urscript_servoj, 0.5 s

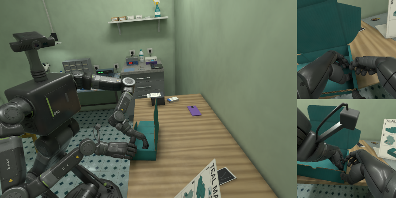R joints 26 32 -48 119 15 -50 69, 446 -6 922, 19 61 -77, 96 5 27, 35, tips 16 24 124, 23 79 126, 3 70 125, -12 66 122, -27 68 109. L joints 75 28 -101 108 26 -74 129, 488 27 885, 18 -38 -91, -91 -42 0, 23, tips 17 -27 125, 21 -65 125, 4 -66 125, -13 -66 122, -27 -68 110. Torso joints 331. Base. Camera 805 -613 1548, -32 84 -44, 95 31 -8
servoj([0.4469, 0.5523, -0.8371, 2.0772, 0.2538, -0.8760, 1.1992]) # right
rq_move(161) # right
set_thumb([0.016, 0.024, 0.124]) # right
set_index([0.023, 0.079, 0.126]) # right
set_middle([0.003, 0.070, 0.125]) # right
set_ring([-0.012, 0.066, 0.122]) # right
set_little([-0.027, 0.068, 0.109]) # right
servoj([1.3138, 0.4880, -1.7573, 1.8846, 0.4536, -1.2867, 2.2430]) # left
rq_move(193) # left
set_thumb([0.017, -0.027, 0.125]) # left
set_index([0.021, -0.065, 0.125]) # left
set_middle([0.004, -0.066, 0.125]) # left
set_ring([-0.013, -0.066, 0.122]) # left
set_little([-0.027, -0.068, 0.110]) # left
set_torso([0.331])
set_base([0.000, 0.000, 0.0000])

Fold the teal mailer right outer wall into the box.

servoj([0.4643, 0.5576, -0.8359, 2.0895, 0.2860, -0.9136, 1.1984]) # right
rq_move(117) # right
set_thumb([0.015, 0.013, 0.125]) # right
set_index([0.021, 0.079, 0.126]) # right
set_middle([0.004, 0.082, 0.125]) # right
set_ring([-0.012, 0.079, 0.122]) # right
set_little([-0.028, 0.082, 0.109]) # right
servoj([1.3307, 0.5069, -1.7710, 1.9006, 0.4598, -1.2747, 2.2503]) # left
rq_move(182) # left
set_thumb([0.021, -0.023, 0.125]) # left
set_little([-0.028, -0.069, 0.110]) # left
set_base([0.000, 0.000, 0.0001])
